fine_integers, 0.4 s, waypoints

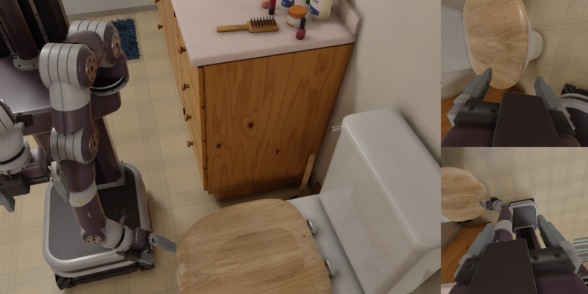R 411 44 946, 0 0 -100, 0 -100 0, 94. L 385 244 527, 14 67 -73, -14 -72 -68, 94. Camera 895 293 1604, -62 16 -77, 24 97 1
41115,4417,94644,31399,3,-38,9400,38519,24377,52676,-23836,2311,-1029,9374

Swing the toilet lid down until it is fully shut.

41130,4440,94642,31406,2,-12,9400,38484,24411,53183,-23797,2274,-935,9374
